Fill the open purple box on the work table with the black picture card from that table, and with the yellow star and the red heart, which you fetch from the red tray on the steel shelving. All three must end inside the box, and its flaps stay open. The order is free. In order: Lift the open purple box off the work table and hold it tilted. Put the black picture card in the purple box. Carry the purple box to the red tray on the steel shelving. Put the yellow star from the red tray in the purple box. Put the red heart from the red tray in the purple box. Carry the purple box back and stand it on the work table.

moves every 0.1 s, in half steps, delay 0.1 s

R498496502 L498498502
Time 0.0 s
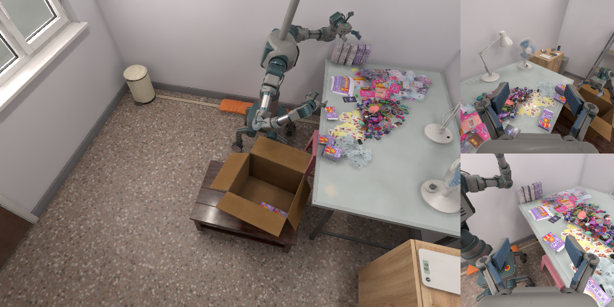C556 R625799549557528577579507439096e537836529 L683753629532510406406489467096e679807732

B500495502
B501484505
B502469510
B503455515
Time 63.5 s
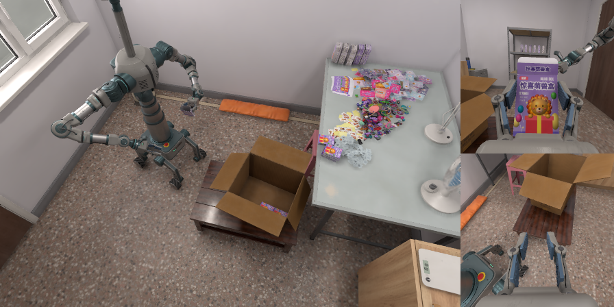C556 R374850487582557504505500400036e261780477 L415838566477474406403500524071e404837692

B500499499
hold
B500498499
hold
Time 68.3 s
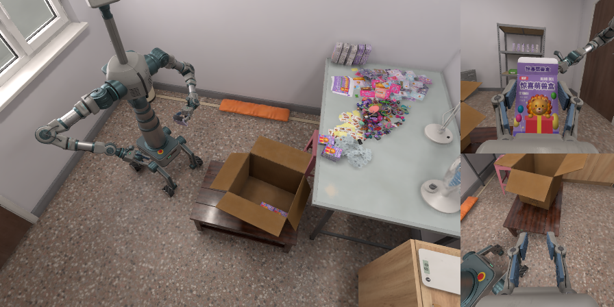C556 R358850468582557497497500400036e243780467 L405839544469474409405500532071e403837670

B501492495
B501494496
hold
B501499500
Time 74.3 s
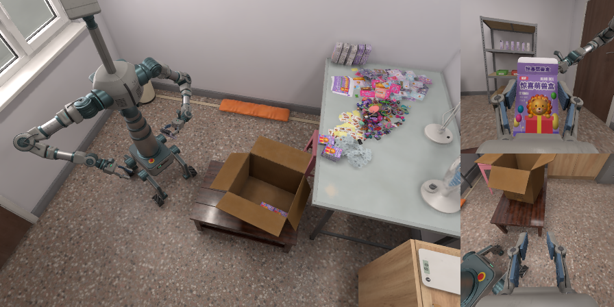C556 R335850446581557489487500401036e221780456 L389839517460474412409500541071e400837642

B501497499
B500497499
B500497498
B501497498
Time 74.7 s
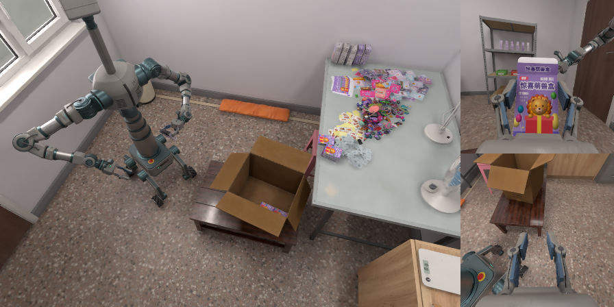C556 R333850445581557489486500401036e220780455 L388838515460474412409500542071e400837641

B501497498
B500497498
B500496498
B501496497
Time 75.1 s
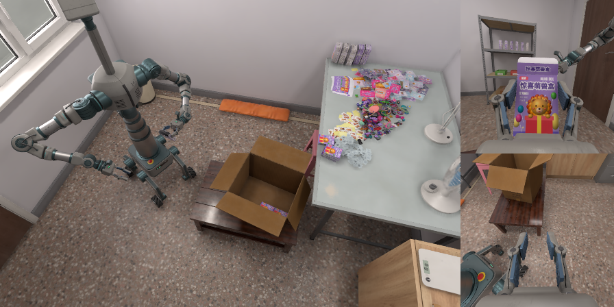C556 R332850443581557488486500401036e218780455 L387838513459474412409500542071e399837639

B501495497
B501495497
B501495497
B501495497
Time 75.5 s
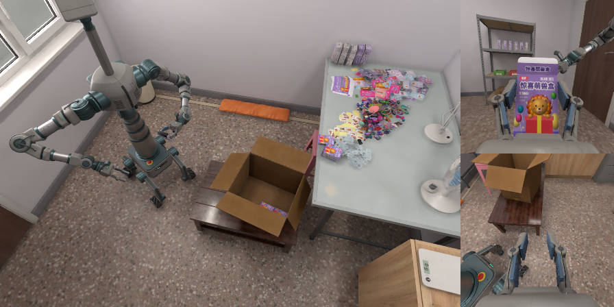C556 R330850441581557488485500401036e216780454 L386838511459474413410500543071e399837637

B501495497
B501495497
B501495497
B500495497
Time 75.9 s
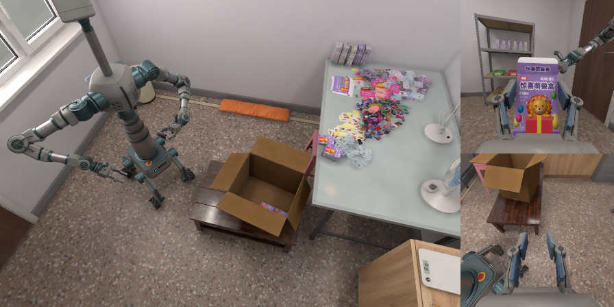C556 R327850439581557487484500401036e214780453 L384838508458474413410500544071e399837634

B500495496
B501494496
B501494497
B501495497
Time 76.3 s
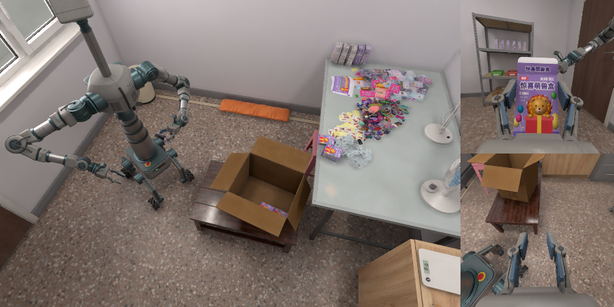C556 R325850437581557486483500401036e211780452 L382839506457474414411500545071e398837631

B501495497
B501495497
B501495497
B501495496
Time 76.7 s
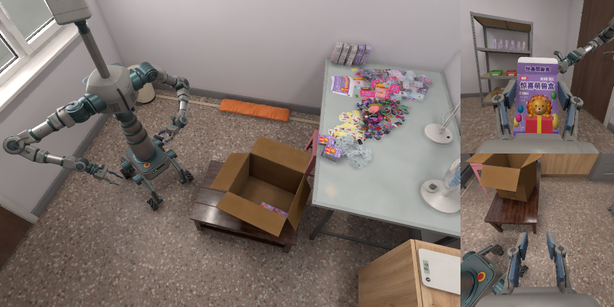C556 R322850435581557485482500402036e209780451 L380838503456474414411500546071e397837629

B501495496
B501495497
B501495498
B500495498
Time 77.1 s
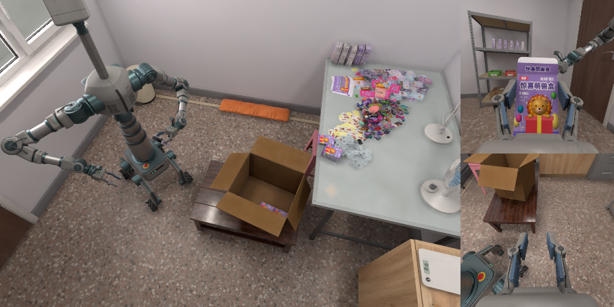C556 R320850434580557485481500402036e207780450 L379838501455474414411500546071e397837626

B500496497
B501496497
B501497498
B501497498
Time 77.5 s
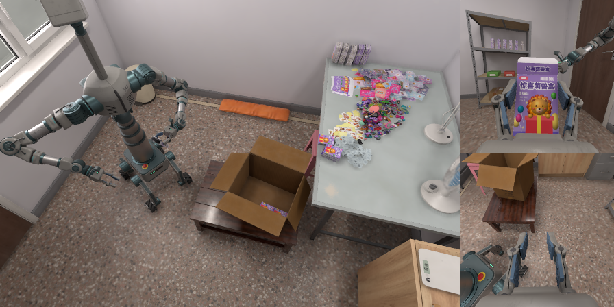C556 R318850432580557484480500402036e205780450 L377838499455474415412500547071e396837624

B500497498
B500497498
B500498499
B501498499
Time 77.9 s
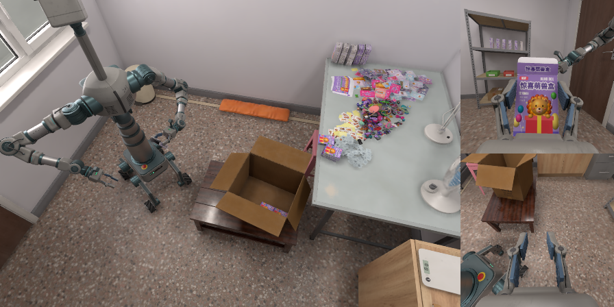C556 R317850431580557484480500402036e204780449 L376838498454474415412500547071e396837623

hold
B500498499
hold
hold
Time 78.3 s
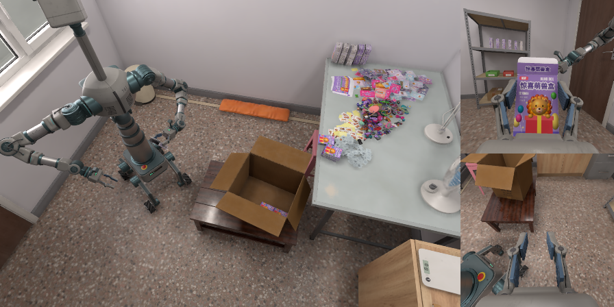C556 R316850431580557483480500402036e203780449 L376838497454474415412500548071e396837622

hold
B501498498
B501495497
B501494497
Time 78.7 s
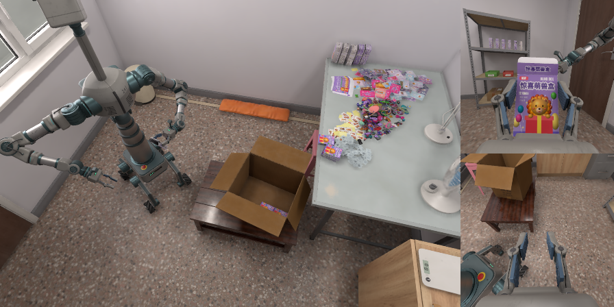C556 R315850430580557483479500402036e202780449 L375839496454474415412500548071e396837621

B501495497
hold
hold
hold
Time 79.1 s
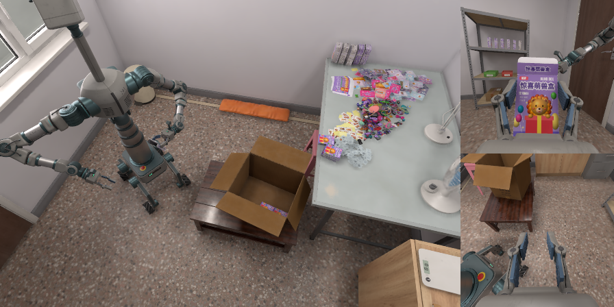C556 R313850428580557483479500402036e201780448 L374838494453474416413500549071e395837619

hold
B500499499
B500498499
B500497499
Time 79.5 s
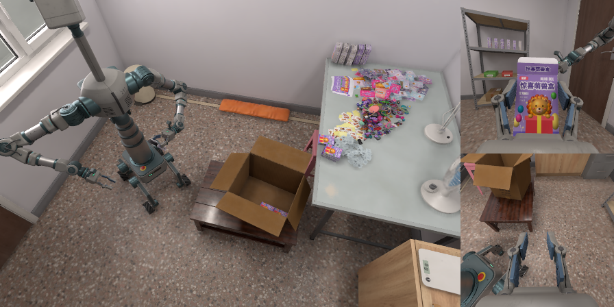C556 R313850429580557482479500402036e201780448 L374839494453474416413500549071e395837619

B500497498
B501497498
B501497498
B501496498
